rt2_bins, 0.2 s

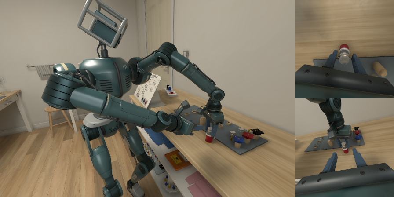R 505 146 163, 17 91 -39, 98 -19 -2, 48. L 519 295 63, -1 0 -100, -82 58 0, 45. Base. Camera 750 -342 484, -70 62 -34, 68 74 -5

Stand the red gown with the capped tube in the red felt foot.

0 128 128 128 128 128 128 143 128 128 107 128 128 128 150 128 128 128
